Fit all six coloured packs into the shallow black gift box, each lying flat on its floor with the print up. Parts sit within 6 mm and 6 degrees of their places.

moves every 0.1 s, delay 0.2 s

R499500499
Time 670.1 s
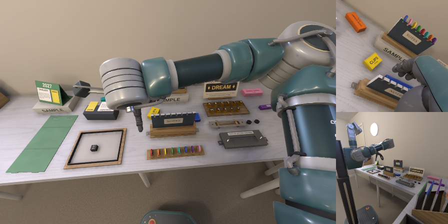C549 R479582319499600500506500600096t515488623i521606624m504606625r487607622l472604602e559529306

hold
Ri501500500r500489501l500498501
Ri502500500m501500500r500458494l502476507
Ri502500500m502500500r502437467l506446496
Rm502500500r503449447l507439468
Rr502477457l505461455
Rl501489465
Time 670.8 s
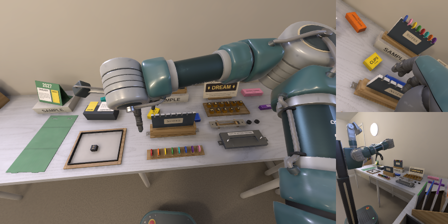C549 R479582319499600500506500600096t515488623i523605624m505606625r488563614l474577609e559529306

Rr500500496l500500486
Rr500500498
Rr500500498l501500498
R499501498499501501500r500500498
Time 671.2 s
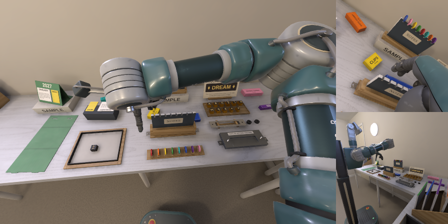C549 R479582319499600500506500600096t515488623i523606624m506606625r490540571l478538564e559529306

R499503497496502502500r500500498l501500498
R499505495493503504500r500500498l500500498e506504500
R499507494490505506500e508506500
R499508492488507507500l500501499e510507500
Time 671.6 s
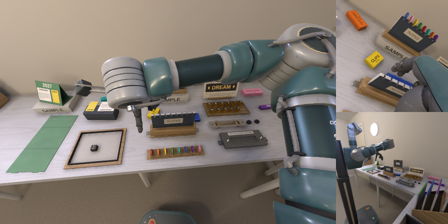C549 R479583318497600497508504600096t515488623i523606624m506606625r490540568l479538561e560530307

R499509490485508509500r500501499e512509499
R498508489482510511500e515512499
R497507488479512513500e517513498
R496505487477514514500e518516498
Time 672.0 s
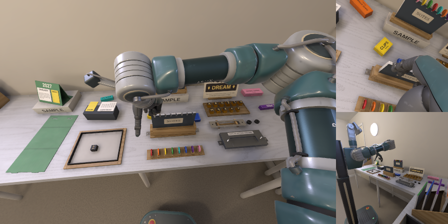C549 R478586314484597479516524596096t515488623i523606624m506606625r490540567l479539560e563532306

R494502486474516516500e520518497
R493498487472518517500e521519496
R492494489469521518500e523519494
R492488493467524519500e525520492
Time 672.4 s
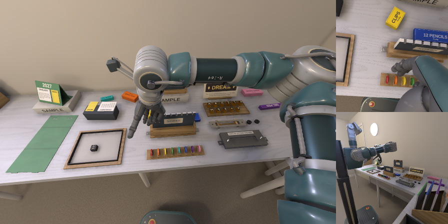C549 R476587308458578454526559577096t515488623i523606624m506606625r490540566l479539560e571539305

R492482499465526520500e524522491
R493476506463528521500e525522489
R496472514461530521500e528523486
R502469524459532522500
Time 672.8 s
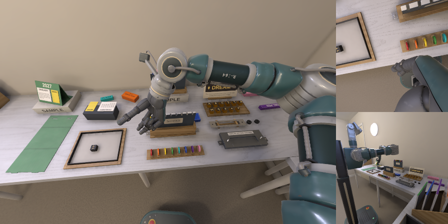C549 R471580306423537447523592531096t515488623i523606624m506606625r490540566l479539560e580546302

R509467535457533522500e528523482
R517469547455534522500e528520479
R526471556454535522500e526520478
R538478564452535523500e525523476
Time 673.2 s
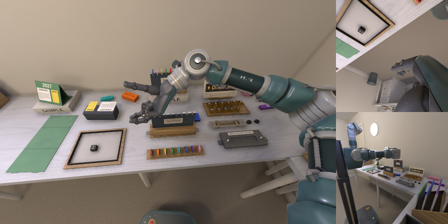C549 R472565319403486483492594468096t515488623i523606624m506606625r490540566l479539560e591556296

R551485570451535524500e525519474
R564495573451536525500e524519472
R576506571451535525500e524518469
R586517566451535526500e522514469
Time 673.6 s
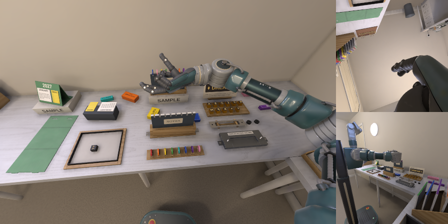C549 R491556349420466549440546434096t515488623i523606624m506606625r490540566l479539560e601563287

R594528559452534528500e521511468
R601536550455535529500e519510468
R606537546460537527500e515506473
R605531542466539521500e510500482
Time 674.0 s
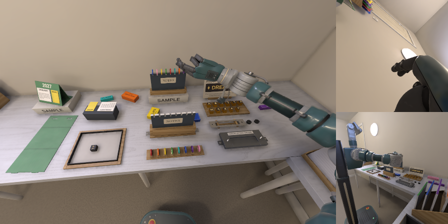C549 R530565378465496594409476465096t515488623i523606624m506606625r490540566l479539560e610568274

R598526536470538515500
R590525524473535512500
R582526511474532512500e502499497
R574528500473528512500e502498496
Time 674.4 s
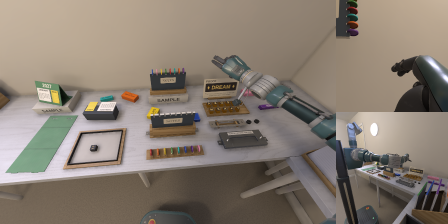C549 R574580394511539591420449532096t515488623i523606624m506606625r490540566l479539560e614568266

R563528491474524512500e501498499
R552528483475521513500e501499499
R542525478476518513500
R533523475477515514500
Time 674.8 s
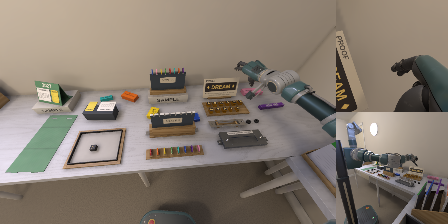C549 R604594392531573562450457575096t515488623i523606624m506606625r490540566l479539560e615568264

R525518474479512514500
R518515474482510513500
R513511475484508512500
R508509476485506511500
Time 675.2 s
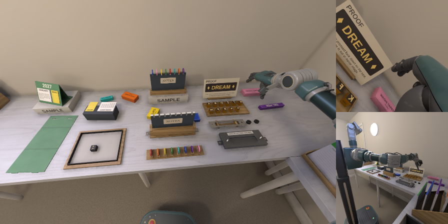C549 R618605381523593529474477594096t515488623i523606624m506606625r490540566l479539560e616566263

R505506479487504511500
R503504482490503509500
R501503484492502508500
R500501487493502506500
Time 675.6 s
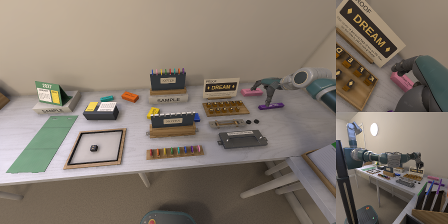C549 R621609371508599509484492598096t515488623i523606624m506606625r490540566l479539560e617565262

R499500491495501504500
R498499495497500502500
R499499497499500501500
hold
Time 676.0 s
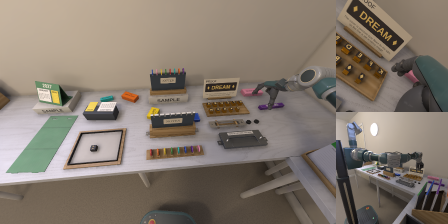C549 R621610367500600500487500599096t515488623i523606624m506606625r490540566l479539560e617565261

hold
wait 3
R497499499
R497499498
hold
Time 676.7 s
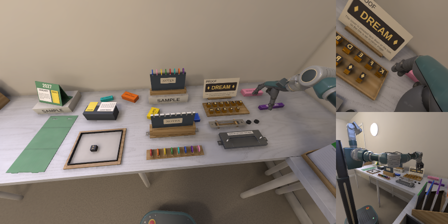C549 R621610366500600500487500599096t515488623i523606624m506606625r490540566l479539560e617565261

hold
hold
B501498501
B502493503
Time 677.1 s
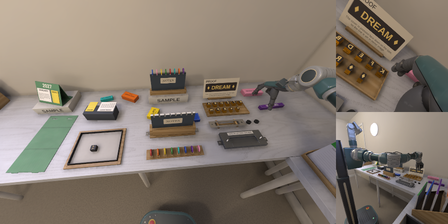C549 R620609366500600500487500599096t515488623i523606624m506606625r490540566l479539560e617565261

B505484507
B508474512
R501500500 B511465516
B513459519
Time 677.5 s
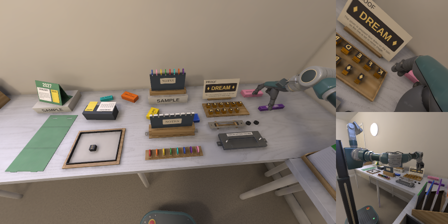C549 R621609366500600500487500599096t515488623i523606624m506606625r490540566l479539560e617565261

B515456520
B515454521
B515455520
B514458519
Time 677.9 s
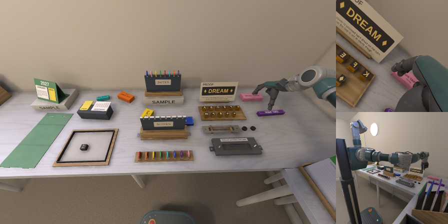C549 R621610366500600500487500599096t515488623i523606624m506606625r490540566l479539560e615565260

B512462517
B510468515
B507476512
B505486507
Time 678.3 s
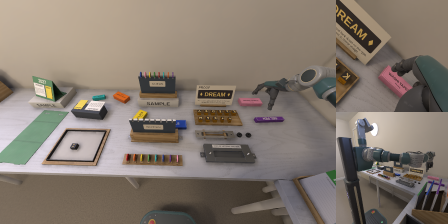C549 R620610366500600500487500599096t515488623i523606624m506606625r490540566l479539560e615565260

hold
hold
hold
hold
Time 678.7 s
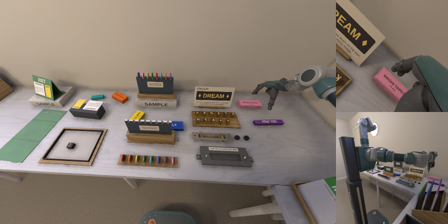C549 R620609366500600500487500599096t515488623i523606624m506606625r490540566l479539560e617565261

hold
hold
hold
hold
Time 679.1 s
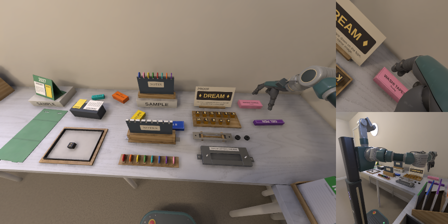C549 R621609366500600500487500599096t515488623i523606624m506606625r490540566l479539560e617565261

R507508495500501500500t500501500m500499500
R518518490500502500500t500503501i500494501m500497500
R531532485500505500500t500508501i500489501m500492500
R538540482501507500500t500513501i501486501m500488500
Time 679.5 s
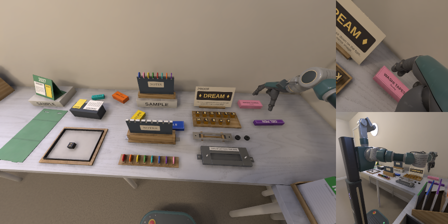C549 R623612365500600500488500599096t515488623i523605624m506606625r490540566l479539560e617565261

R539544480500507500500t500513500i501488500m500488500
R535540482500506499500t500511500i500489500m500488500
R523531488500504499500t500512500i500489500m500488500
R512522493t500514500i500488500m500488500
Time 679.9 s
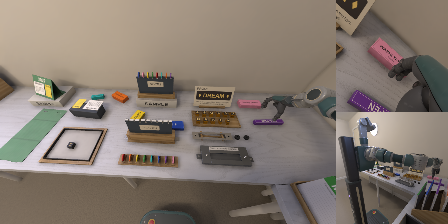C549 R638628358499600500496500600073t515502624i524589626m506593625r490540566l479539560e618569257

R504511497t500513500i500490500m500488500
Ri500495500m500495500
Rt500502500i500497500m500495500
Rt500498500i500499500m500499500
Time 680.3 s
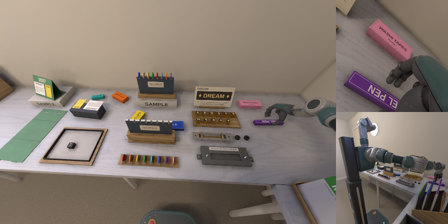C549 R643636356500600500499500600044t515518624i524575626m506578625r490540566l479539560e618573256

Rt500506499i500495499m500495499r500500499l500500499
Rt500501500i500499500m500498500r500500499l500499500
R500501499500501500500t500507499i500497499m500497499l500500499
R502504500t500499500i500502500m500500501r500500501l501500500
R504508501500501500500r500500501
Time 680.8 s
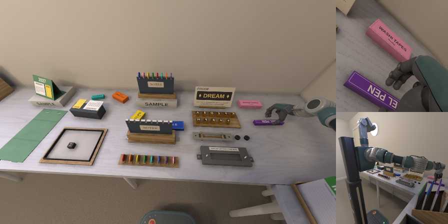C549 R643636356500600500499500600036t515521624i524571625m506573625r490540566l479539559e618573256

R503509501l500500501
R501509500t500504501i500496501m500495500
R500507499t500504500i500496500m500494499
R499506499t500505500i500495500m500494499
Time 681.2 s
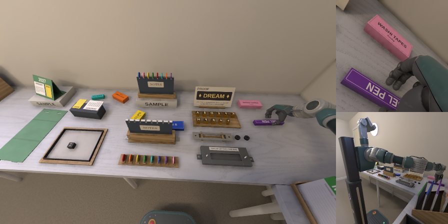C549 R645639357500600500500500600037t515521624i524573625m506573626r490540566l479539559e616575258

R498504499t500505500i500494500m500495500
Rm500496500
Rt500504500i500495500m500495500
Rt500503499i500498499m500499499r500500499
